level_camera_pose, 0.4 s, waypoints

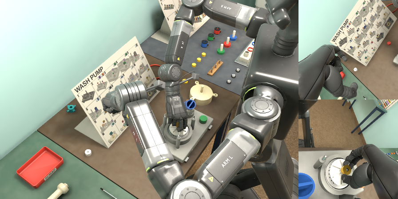R 127 1004 818, 0 100 0, 27 0 -96, 19, tips 13 30 124, 24 64 125, 6 63 125, -10 40 60, -21 40 55. L -83 784 675, 0 100 1, 49 1 -87, 41, tips 15 -8 117, 15 -85 118, 6 -43 74, -10 -40 66, -21 -39 59. Base. Camera 1927, 0 72 69, 100 -1 0
R532751455500600500527500404019t500500500i500500500m500500500r500500500l500500500 L479696419500600501549501413041t500500500i500500500m500500500r500500500l500500500 B500500500

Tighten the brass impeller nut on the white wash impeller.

R532751454500600499469499405004t504513496i499495499m500495498r500501497l500501497 L479696418500600500549500413041i500499500m500499499
